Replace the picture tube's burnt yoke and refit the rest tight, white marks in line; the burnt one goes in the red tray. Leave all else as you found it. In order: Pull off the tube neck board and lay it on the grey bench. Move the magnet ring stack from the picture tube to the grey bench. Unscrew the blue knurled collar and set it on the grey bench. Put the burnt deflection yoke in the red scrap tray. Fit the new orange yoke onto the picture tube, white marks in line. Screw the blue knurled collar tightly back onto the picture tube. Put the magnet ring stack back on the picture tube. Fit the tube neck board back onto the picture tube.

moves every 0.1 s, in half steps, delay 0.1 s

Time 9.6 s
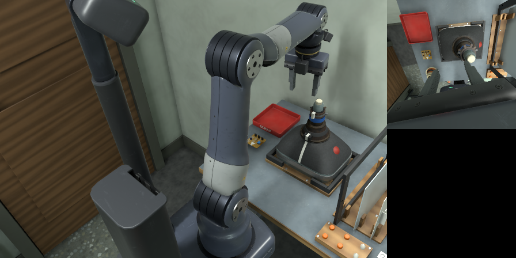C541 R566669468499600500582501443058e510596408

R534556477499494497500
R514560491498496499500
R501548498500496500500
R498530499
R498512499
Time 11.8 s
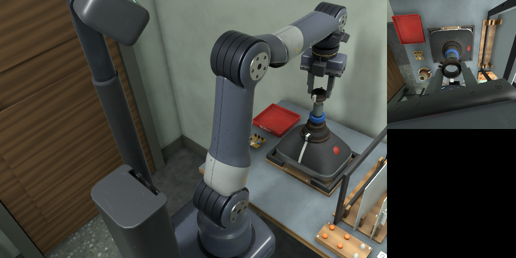C541 R568665463500600500583500445041e507595404

R415512465500504500500
R418542467500506500500
R431566471499506502500
R442582477499504502500
R454588481500504500500
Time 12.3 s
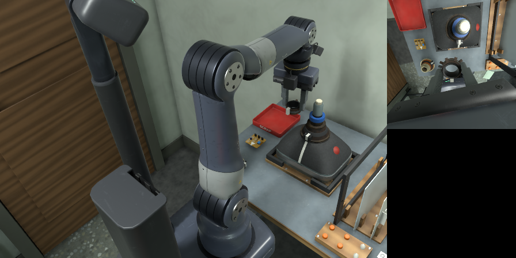C541 R548675455500600500581500441041e495592393

R457592483500504500500
R457592483502506501500
R457592483
R457592483500504500500
R461594484500504500500
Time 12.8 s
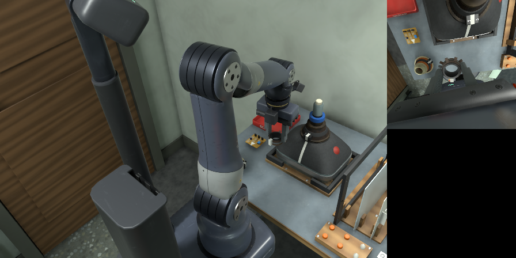C541 R536700451500600500578500438041e496593396

R469596486500506500500
R478600491500506500500
R486598493500504500500
R493586496500504500500
R498566499
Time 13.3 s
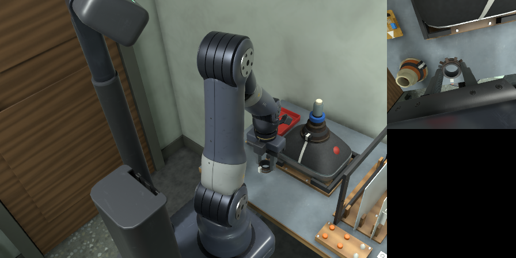C541 R529727448500600500575500434041e507597414

R501540498
R501522498
R501512498
R500510500
hold
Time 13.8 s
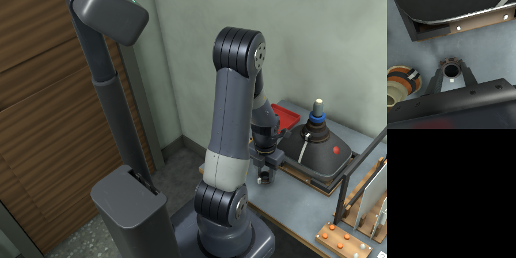C541 R529736448500600500575500434041e512600421

hold
R498500499500500500516
hold
R501500498
hold
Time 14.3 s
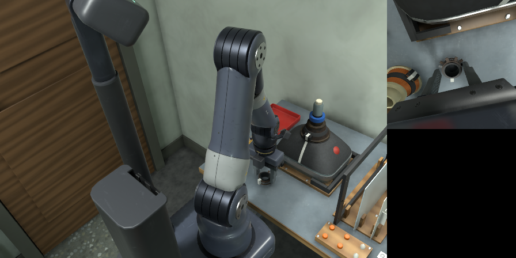C541 R529737449500600500575500434058e511600421

R501496498
R500474500
R502446501
R506420501502508501500
R513404502502516501500
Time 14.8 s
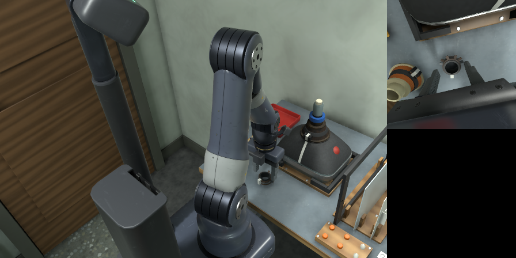C541 R529729449500600500574500433057e506596411

R521398507500524500500
R529400510498530499500
R536404514497534501500
R542408515499536502500
R545406517500536500500
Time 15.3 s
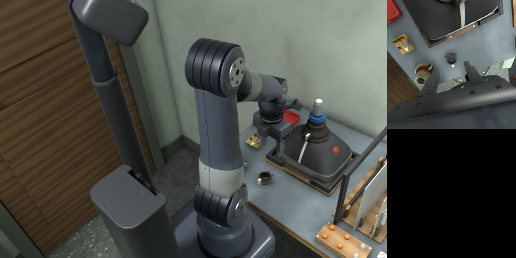C541 R536702451500600500554500416057e497593396

R545408517500534500500
R545408517500534500500
R547410518500534500500
R557418520498534499500
R569430524498536499500
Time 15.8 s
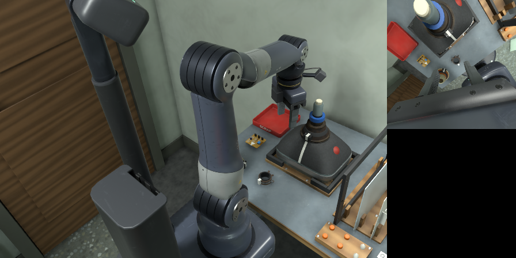C541 R549677456500600501524501403057e497593395

R583456531500536500500
R591484533500534500500
R577520529500534500500
R553546519500534500500
R529562510500536500500
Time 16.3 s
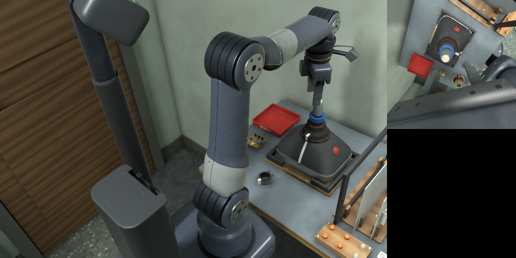C541 R569672464499600500491500400057e511596407

R510568503501534498500
R500564500501526498500
R498554499500518500500
R498538499500510500500
R499524497500512500500
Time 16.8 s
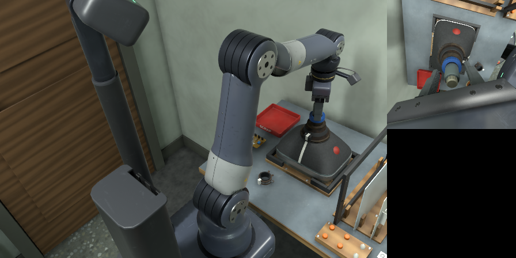C541 R572688465499600500467500406057e515598411

R499510497498546499500
R501502498498588499500
R500498500500608500500
R498498499500612500500
R499498497498612499500
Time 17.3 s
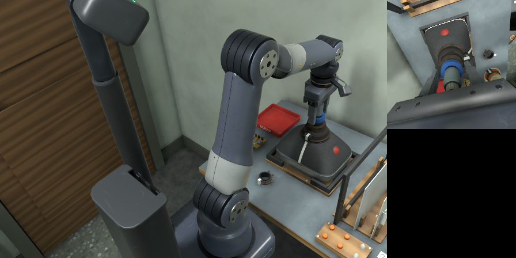C541 R572690465500600500416500445057e515598412

R501498498498604499500
R500500500500564500500
R498500499500522500500
hold
R501498498500500500475
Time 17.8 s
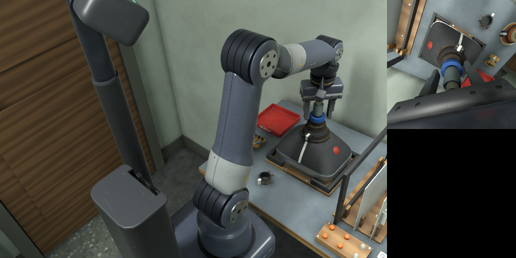C541 R572690465500600500400500503057e515598412

hold
hold
hold
R501500498
hold
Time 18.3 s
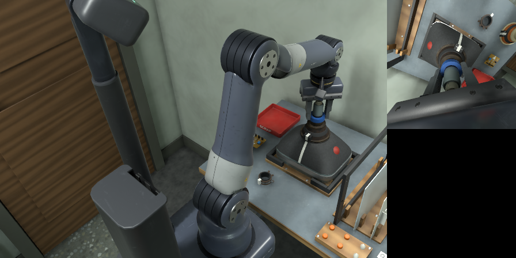C541 R572690464499600500400499503043e515598412

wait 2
R501500498501454498500
R501500498503406499500
R501498498503388499500
R501498498503388499500
R501498498503388499500
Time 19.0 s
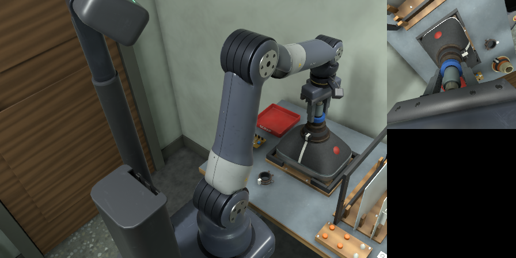C541 R572690464500600499425499434043e515598412

R501498498503388499500
R501498498503388499500
R501498498502388501500
R501498498504388502500
R501498498504386502500
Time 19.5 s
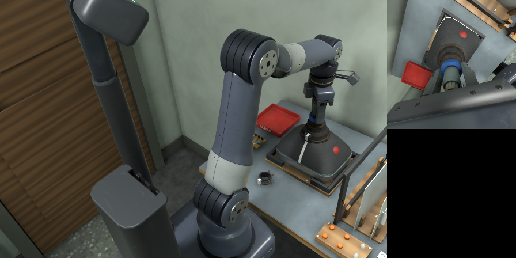C541 R572690465500600499520499402043e515598412

R501498498504390502500
R501498498504388502500
R501498498504388502500
R501498498504388502500
R501498498504388502500
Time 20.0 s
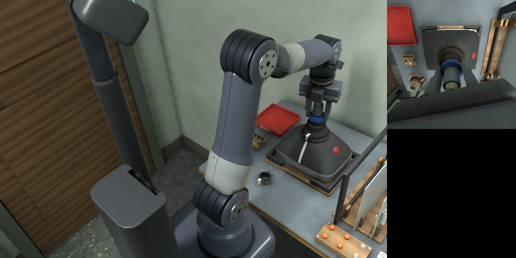C541 R572690465501600499595499469043e515598412

R501498498504390502500
R501498498503388504500
R501498498501388503500
R501498498501388503500
R501498498501396503510
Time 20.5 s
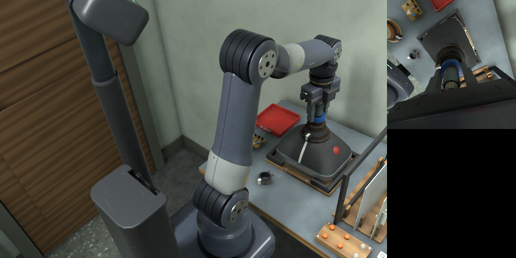C541 R572690465501600500574499567043e515598411

R501498498501436503500
hold
hold
R499498497500508500500
R499498497500546500500
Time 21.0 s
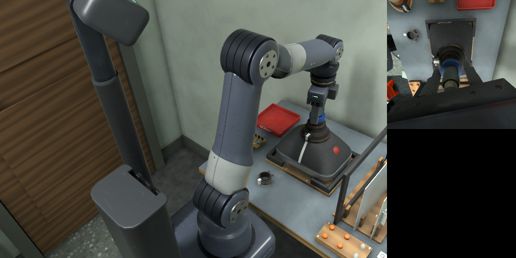C541 R572690464500600500555500584053e515598411

R501500498498588499500
R500500500498606499500
R498500499500610500500
R499498497500612500500
R501498498499610502500
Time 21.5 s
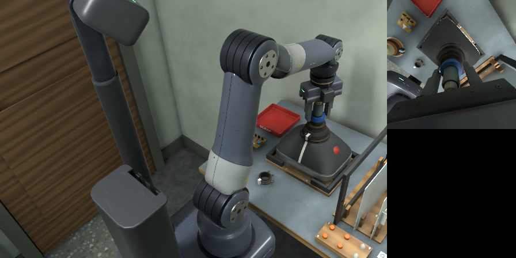C541 R572690464500600500600500505053e515598411

R500500500500610500500
R498500499500612500500
R499498497500612500500
R501498498497612501500
R501500498497612501500
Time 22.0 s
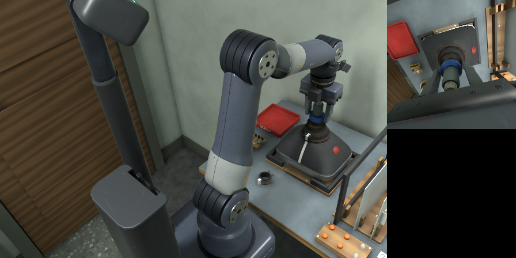C541 R572690464500600500555500416053e515598411

R498500499500612500500
R498498499500612500500
R501498498500610500500
R501500498500610500500
R498500499498610499500
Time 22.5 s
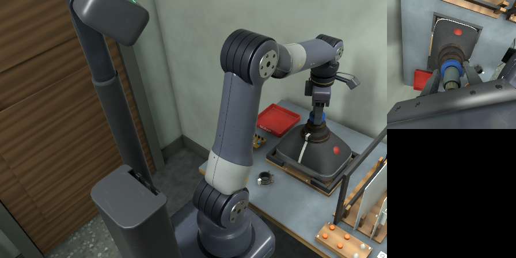C541 R572690464500600500455500411053e515598411

R498498499498612499500
R501498498500610500500
R501500498500614500500
R498500499500604500500
R498500499500566500500
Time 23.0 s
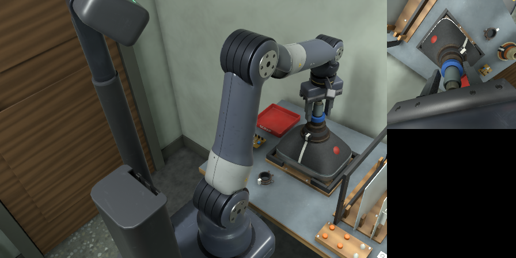C541 R572690465500600500400500493053e515598411

hold
hold
R501498498500500500479
hold
hold
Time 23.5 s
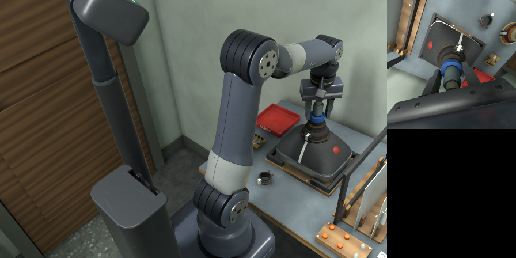C541 R572690464500600500400500503045e515598411

hold
R501498498500492500500
R501498498500452500500
R501498498501412498500
R501498498501392498500
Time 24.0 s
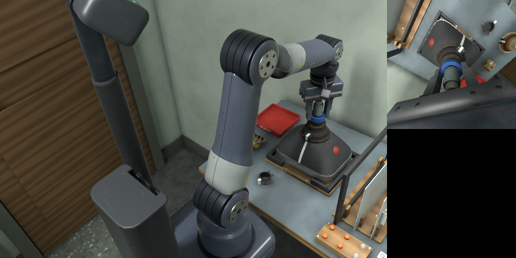C541 R572690464500600500405500470044e515598411

R501498498502388501500
R501498498502388501500
R501498498503390499500
R501498498503388499500
R501498498503388499500
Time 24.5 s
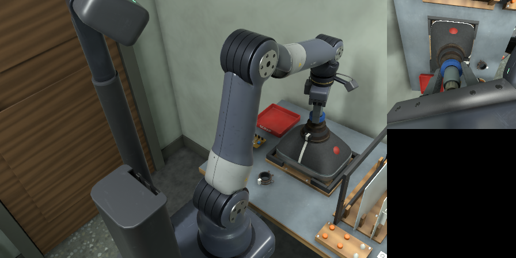C541 R572690465500600500478500402044e515598412

R501498498503388499500
R501498498503386499500
R501498498503386499500
R501498498502388501500
R501498498502390501500
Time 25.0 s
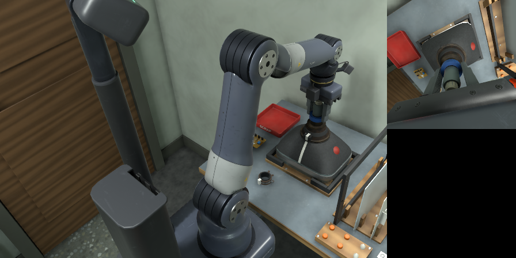C541 R572690465500600499574499433044e515598412

R501498498502390501500
R501498498502388501500
R501498498502386501500
R501498498501388503500
R502498496501390503500
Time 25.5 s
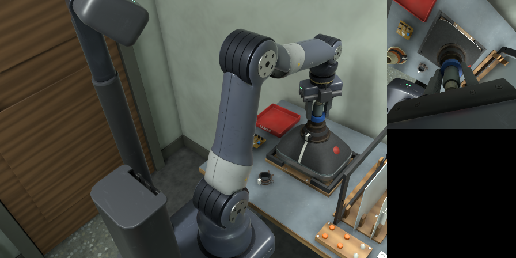C541 R572690465501600500595499530044e515598411

R502498496502388501500
R502498496500396500500
R502500496500436500500
R501500498500476500500
hold
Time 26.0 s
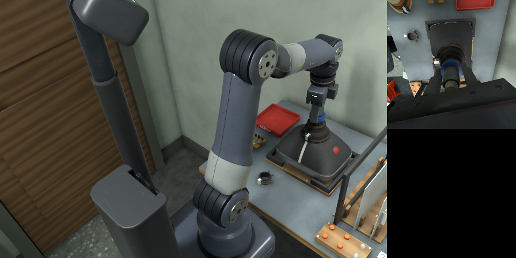C541 R571690465500600500553500585044e515598411

hold
R502500496500500500510
R502500496500500500509
hold
hold
R500498500500526500500
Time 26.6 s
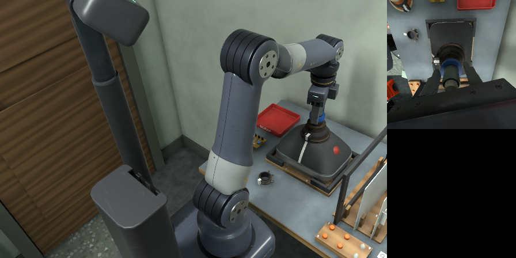C541 R572690464500600500552500585053e515598411

R500498500500570500500
R498500499498600499500
R499500497498608499500
R499498497500612500500
R500498500500612500500
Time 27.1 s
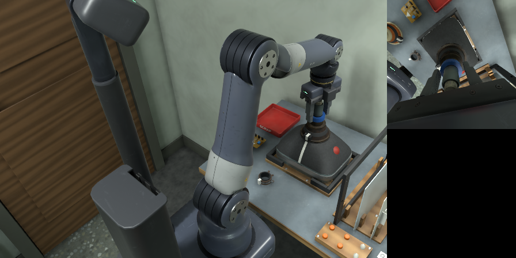C541 R572690464500600500597500526053e515598411

R500500500499612502500
R498500499499610502500
R499498497498610499500
R499498497498612499500
R501500498500610500500
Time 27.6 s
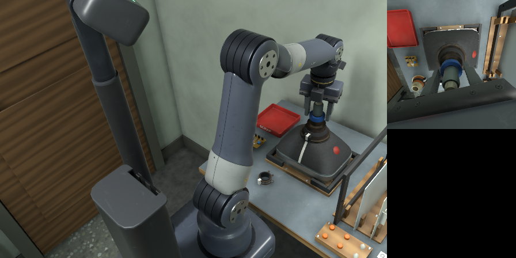C541 R572690464500600500571500429053e515598411

R501500498500612500500
R500498500500612500500
R498498499500612500500
R498500499500610500500
R501500498500610500500
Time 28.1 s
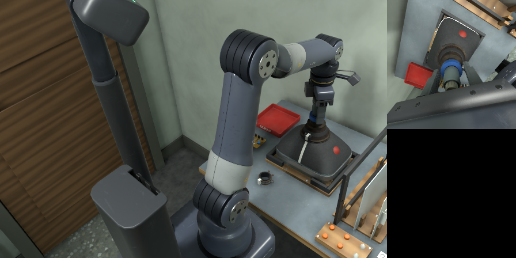C541 R572690464500600500474500403053e515598411

R501500498497612501500
R499498497497612501500
R498498499500612500500
R498498499500610500500
R501500498498612499500
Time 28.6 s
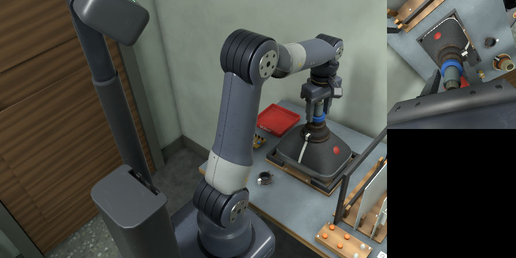C541 R572690464500600500403500474053e515598411

R501500498498612499500
R500498500500588500500
R498498499500542500500
hold
hold
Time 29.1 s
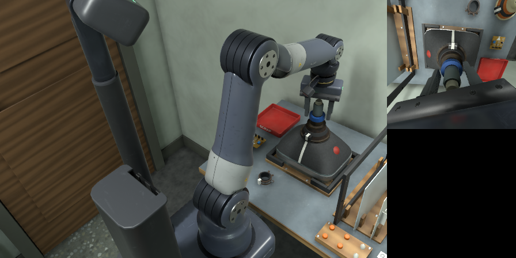C541 R572690464500600500410500543053e515598411

R501500498500500500479
hold
hold
hold
R501498498501474498500
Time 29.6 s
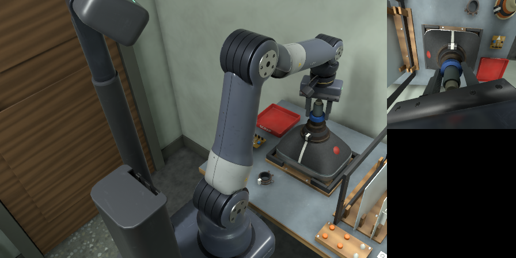C541 R572690465500600500410500543045e515598411

R501498498501430498500
R501498498502400501500
R501498498502392501500
R501498498503388499500
R501498498503388499500
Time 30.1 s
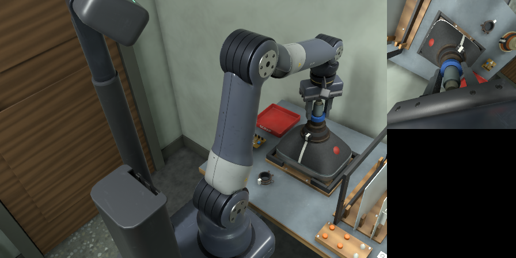C541 R572690465500600500405500470045e515598411

R501498498500388500500
R501498498501388498500
R501498498503386499500
R501498498502390501500
R501498498502390501500
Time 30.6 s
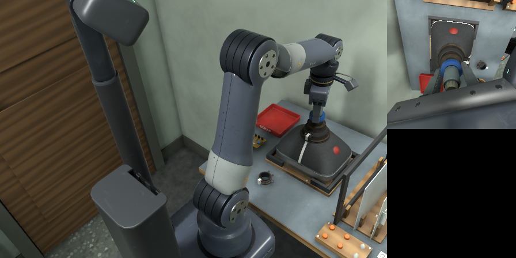C541 R572689465500600500478500402045e515598411

R501498498503388499500
R501498498503388499500
R501498498503388499500
R501498498502386501500
R501498498502388501500
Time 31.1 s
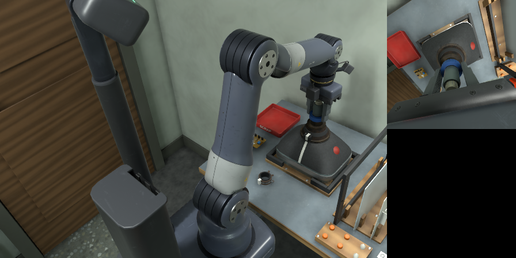C541 R572689465501600499574499433045e515598411

R501498498504390502500
R501498498504388502500
R501498498502388501500
R501496498500390500500
R501496498500390500500
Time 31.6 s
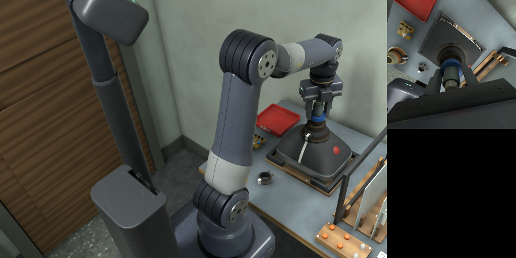C541 R572689465500600500595499531045e515598411

R501494498502388501500
R501494498502390501500
R501494498500388500500
R499498497500412500500
R499500497500458500500
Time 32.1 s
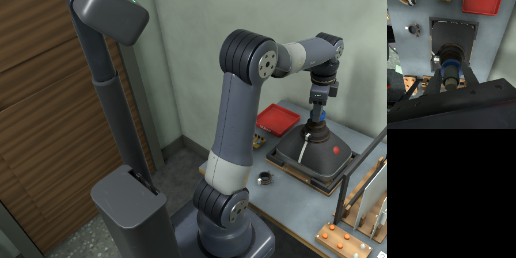C541 R572688465500600500524500597045e515598411

hold
hold
R500498500500548500500
R500494500500588500500
R499468497500574500500
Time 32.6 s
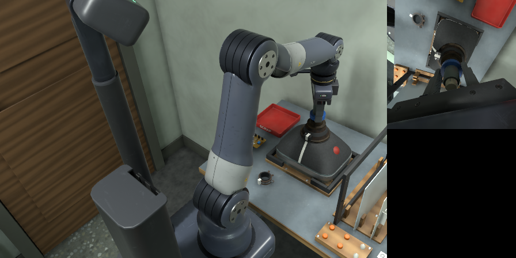C541 R572688465500600500536500593045e515598411

R499438497500546500500
R501418498500536500500
R497416496500536500500
R486434479499536502500
R472456459499538502500
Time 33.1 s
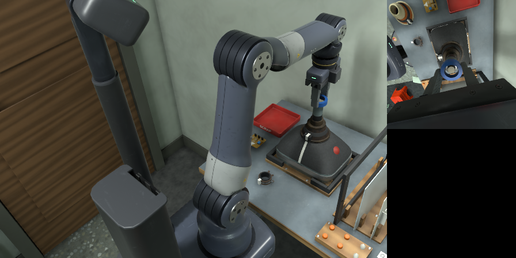C541 R571671464500600501573499569045e510595406

R458488438500538500500
R451518425498538499500
R454548431498538499500
R462568447499538502500
R470582458499538502500
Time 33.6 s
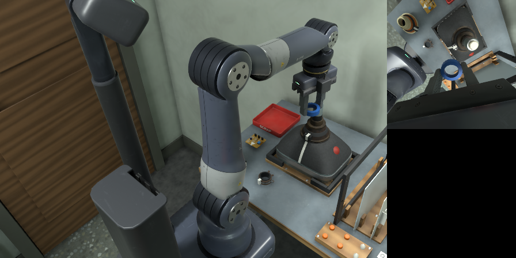C541 R560675447500600500592500538045e498593394

R476590463500538500500
R477592466500538500500
R477592466500538500500
R477592466500538500500
R477592466498538499500
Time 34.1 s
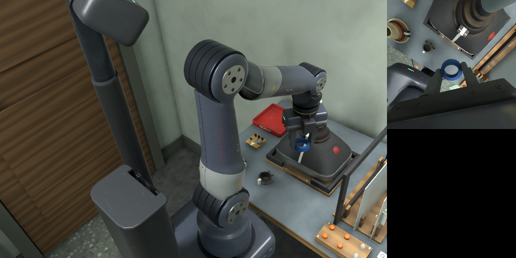C541 R553699438500600500600500503045e499593395

R482594470498538499500
R485594477500538500500
R489598483500538500500
R493596487500536500500
R496582494500534500500
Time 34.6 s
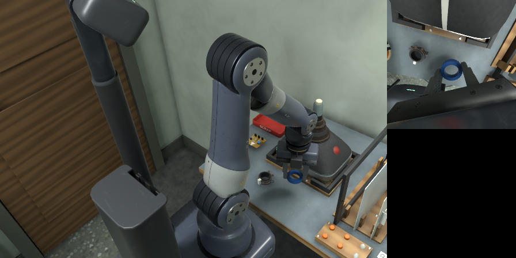C541 R549726431500600500595500468045e515597406

R499564497501528498500
R498540499501516498500
R500520500
R500512500
R500510500
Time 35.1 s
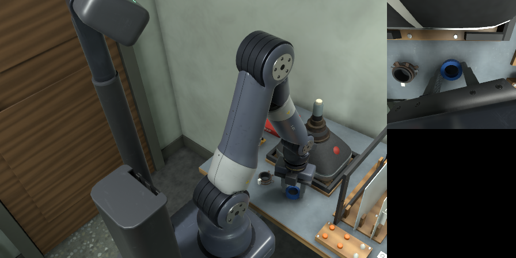C541 R548739431500600500588500452045e524601414

R501506498
hold
hold
R500500500
hold
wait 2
